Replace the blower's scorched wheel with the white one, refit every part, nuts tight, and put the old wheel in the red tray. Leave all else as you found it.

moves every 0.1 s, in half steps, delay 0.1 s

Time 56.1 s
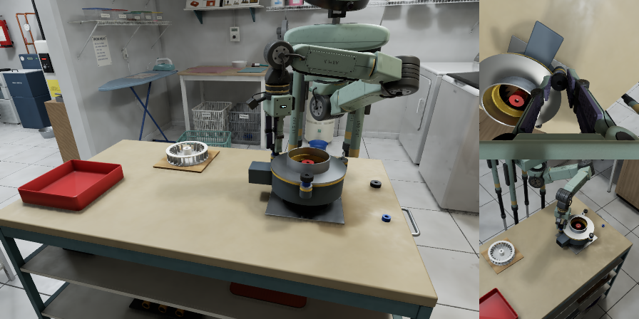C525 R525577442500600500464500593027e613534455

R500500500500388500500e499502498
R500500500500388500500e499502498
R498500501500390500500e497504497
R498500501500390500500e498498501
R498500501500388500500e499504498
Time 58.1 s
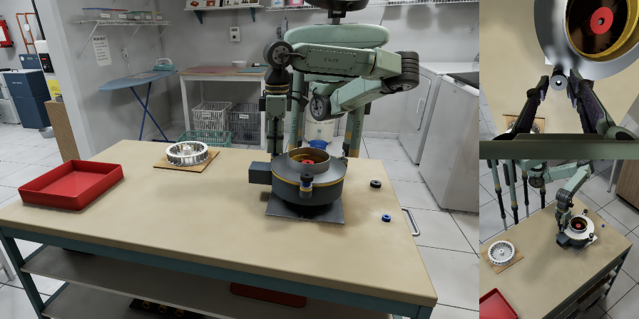C525 R525577442500600500483500402037e613531457

R500500500500546500500e498524486
R500500500500588500500
R502500499500606500500
R501500502500612500500
R500500500500610500500
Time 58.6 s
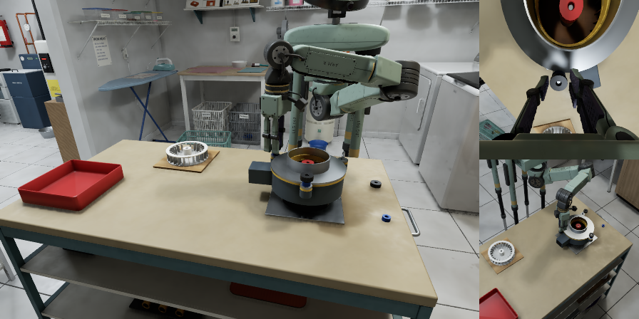C525 R525576442500600500434500425037e612538453

R500500500500610500500e496516493
R500500500500610500500e495504497
R500500500500610500500e500498500
R500500500500612500500e499502498
R500500500500612500500e501496502
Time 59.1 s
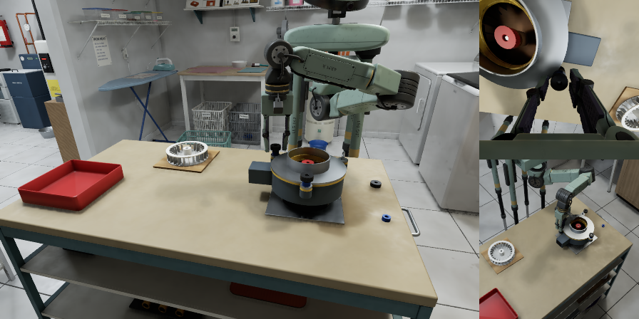C525 R525576442500600500402500519037e611542451

R500500500500612500500e500502500
R500500500500610500500e500500500
R500500500500610500500e499504498
R500500500500610500500e503500501
R500500500501612502500e502504499
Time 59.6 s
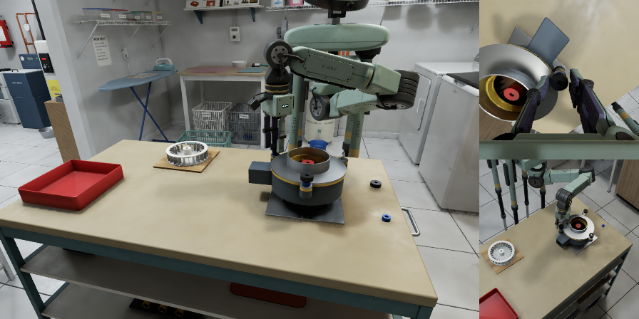C525 R525576442501600500478500597037e611543451

R500500500500610500500e503498501
R500500500500608500500e499502498
R500500500500612500500e500500500
R500500500500610500500e500502500
R500500500500612500500e501496502
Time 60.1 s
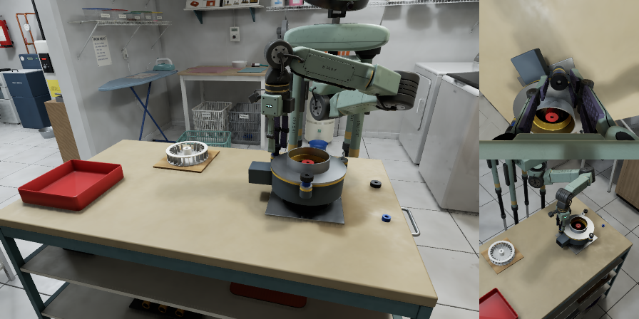C525 R525576442500600500566500575037e611543451

R500500500500612500500e503492503
R500500500500610500500e500498500
R500500500500610500500e500500500
R500500500500612500500e497502499
R500500500500612500500e500500500
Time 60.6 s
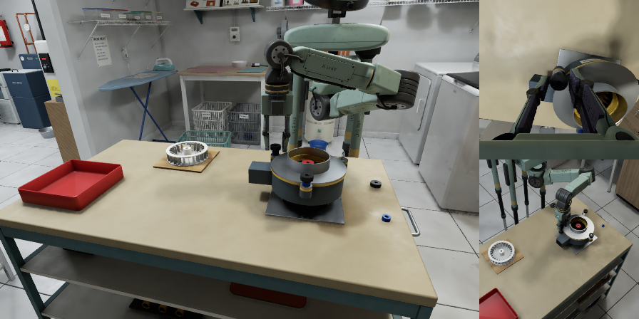C525 R525576442500600500598500481037e611542451

R498500501500602500500e500500500
R500500500500562500500
hold
hold
R500500500500500500500
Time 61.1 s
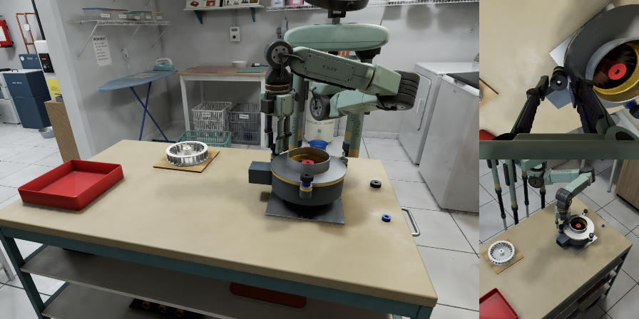C525 R525576442500600500562500422037e611543451

hold
R500500500500500500480
hold
hold
hold
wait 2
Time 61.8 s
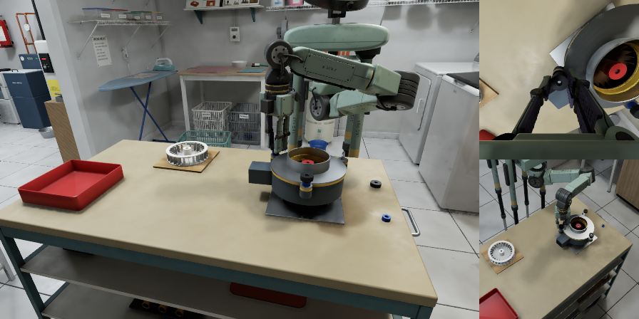C525 R525576442500600500562500422028e611543451

hold
hold
R499500498500492500500
R499500498500454500500
R499500498500412500500e508462519
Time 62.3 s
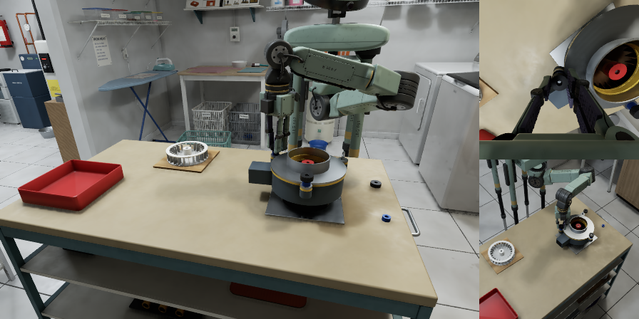C525 R525576442500600500564500423027e611543451

R502500499500392500500
R502500499500388500500
R502500499500390500500e503480510
R500500500500386500500e501492504
R500500500500386500500e498500501
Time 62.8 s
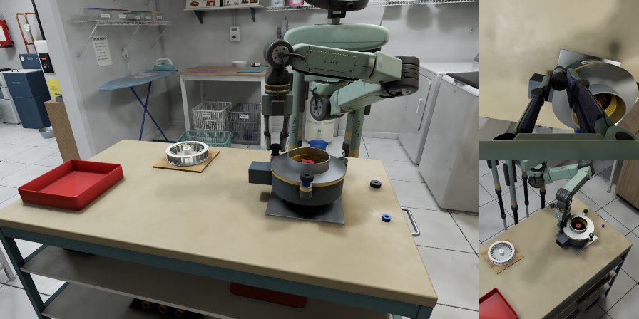C525 R525576442500600500600500506027e613534455

R500500500500388500500e499504498
R500500500500388500500e500500500
R500500500500390500500e499504498
R500500500500390500500e499494503
R500500500500392500500e501496502
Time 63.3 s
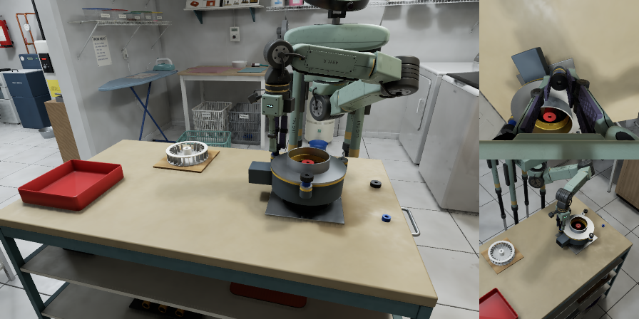C525 R525576442500600500543500590027e613535455

R500500500500388500500e501496502
R500500500500388500500e499502498
R500500500500388500500e499506496
R500500500500390500500e500500500
R500500500500388500500e499504498
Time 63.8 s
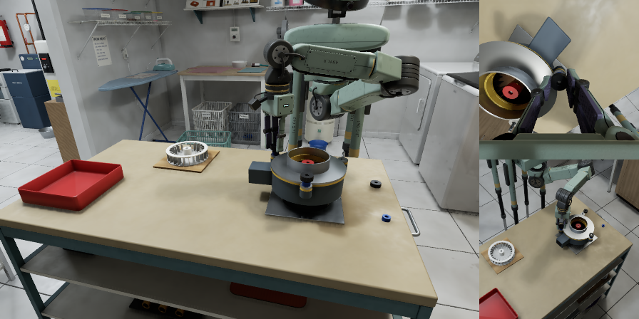C525 R525576442500600500437500577027e613534455

R500500500500388500500e500502500
R500500500500388500500e500502500
R500500500500386500500e501494504
R500500500500388500500e501496502
R499500498500388500500e499502498
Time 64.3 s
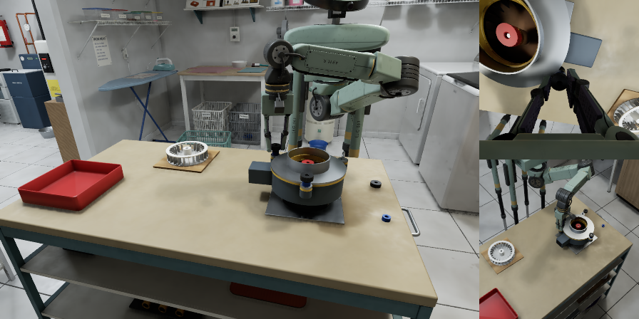C525 R526576442500600500400500494027e613534456

R499500498500388500500e500498500
R499500498500390500500e501496502
R499500498500390500500e501492504
R499500498500396500500
R499500498500436500500
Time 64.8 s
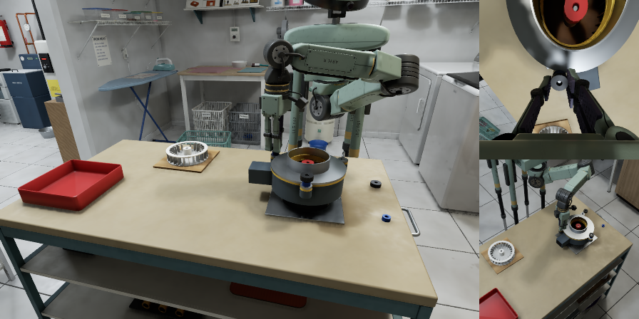C525 R525576442500600500464500407027e613531457

R499500498500476500500
hold
hold
R500500500500500500500
hold
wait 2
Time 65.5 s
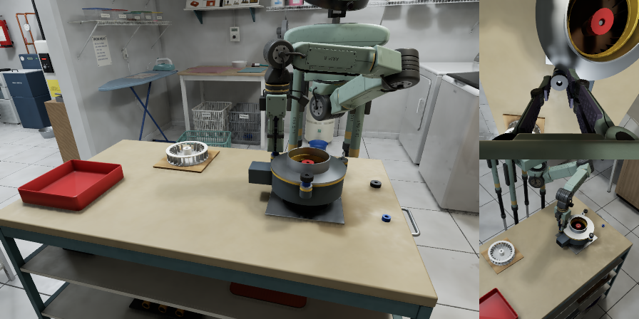C525 R525576442500600500483500401027e613530458

R500500500500500500510
hold
hold
hold
R500500500500504500500
R500498500500538500500
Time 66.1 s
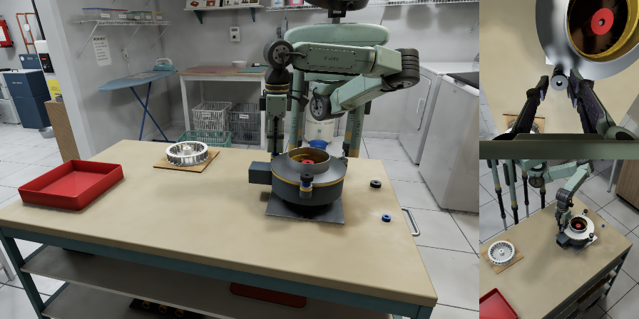C525 R525576442500600500483500401037e613530458

R500498500500582500500
R499500498500606500500
R499502498500610500500e492548475
R500502500500610500500
R500500500500610500500
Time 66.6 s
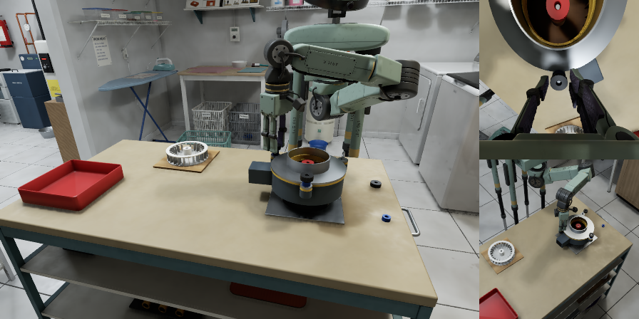C525 R525576442500600500416500445037e612540452

R500500500500612500500e496512493
R500500500500610500500
R501500502498612501500e503498501
R500500500500612500500e501492504
R500500500500612500500e501492504
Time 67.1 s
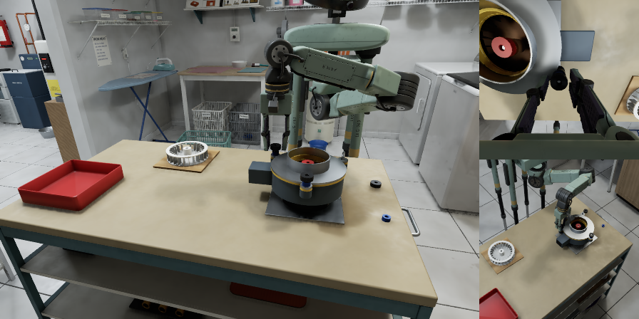C525 R525576442500600500406500535037e611543451

R500500500500610500500e500500500
R500500500500612500500e500500500
R500500500500610500500e502502499
R500500500500612500500e500500500
R500500500500610500500e500500500
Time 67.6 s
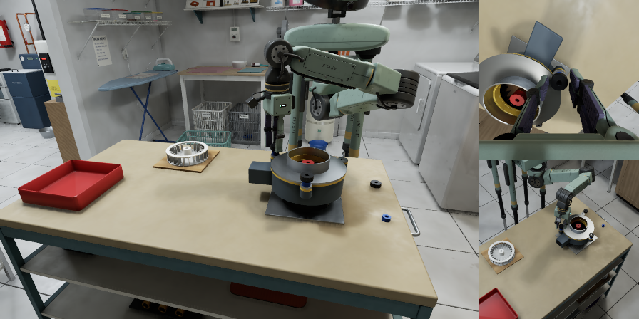C525 R525576442500600500484500599037e611542451

R500500500500612500500e500500500
R500500500500612500500e497502499
R500500500500610500500e500500500
R500500500500608500500e500500500
R500500500500610500500e500500500
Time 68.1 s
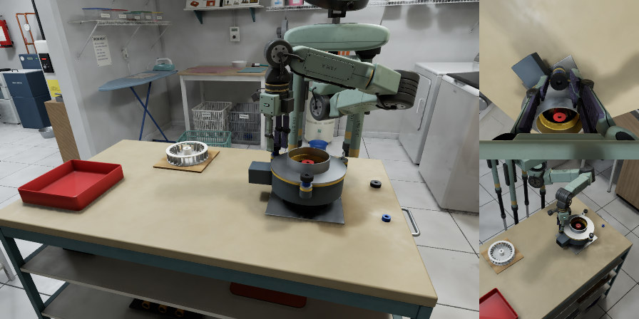C525 R525576442500600500583500555037e611542451

R500500500500612500500e497502499
R500500500500612500500e500500500
R500500500500612500500e501492504
R500500500500610500500e500500500
R500500500500608500500e496510495
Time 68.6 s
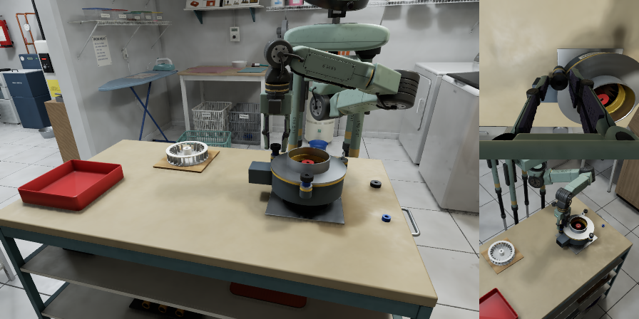C525 R525576442500600500594500465037e611542451

R500500500500574500500e497504497
R500500500500528500500
hold
hold
hold
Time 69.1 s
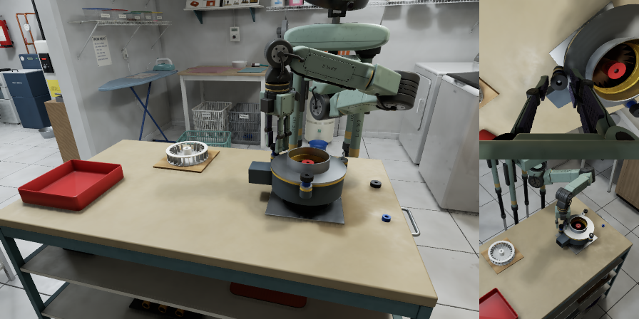C525 R525576442500600500562500422037e611543451

hold
hold
R500502500
hold
hold
hold
R500500500500500500480
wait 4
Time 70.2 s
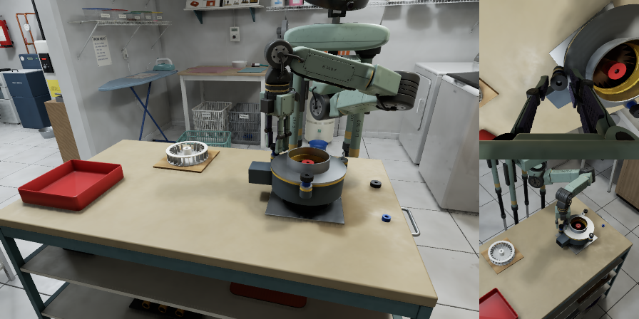C525 R525576442500600500562500422037e611543451

hold
hold
hold
hold
hold
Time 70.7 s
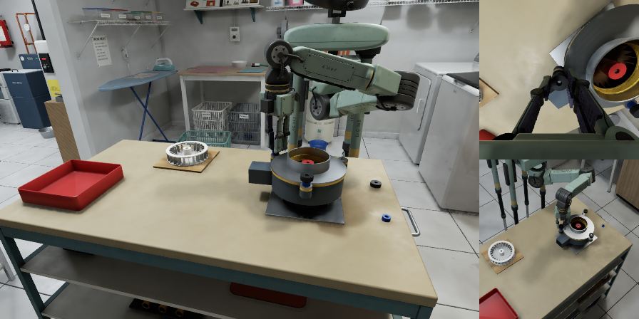C525 R525576442500600500562500422027e611543451

R500500500500482500500
R500500500500440500500
R500498500500406500500
R500498500500392500500e507454523
R500498500500388500500
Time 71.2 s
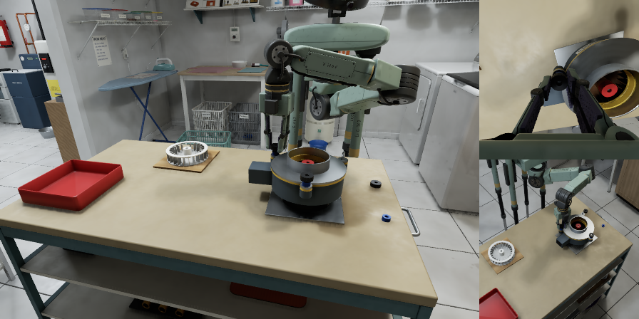C525 R525576442500600500592500461027e612539452

R500498500500388500500e503482510
R500498500500388500500e499492504
R500498500500390500500e501498502
R500498500500388500500e499502498
R500498500500388500500e500498500
